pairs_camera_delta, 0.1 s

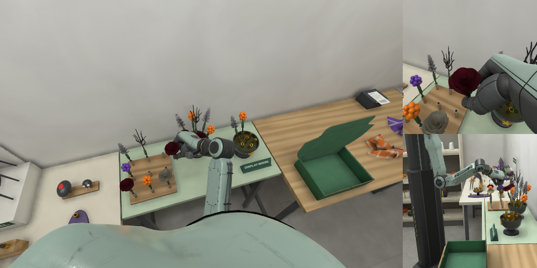R -114 83 813, -54 58 60, -35 -81 47, 0, tips 19 42 149, 22 68 150, 8 53 78, -14 51 70. Base. Head 33 53. Camera 936, 0 -60 -80

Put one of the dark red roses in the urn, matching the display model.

position x=+51 y=-12 z=-2 rotation rx=+0.9 ry=+0.7 rz=-0.8 grip=+1 thumb thumb_x=+1 thumb_y=+6 thumb_z=-2 index index_x=+1 index_y=-6 index_z=-2 middle middle_x=+0 middle_y=-1 middle_z=+0 ring ring_x=+0 ring_y=+0 ring_z=+0 | base forward=+0 left=+0 turn_left=+0.0
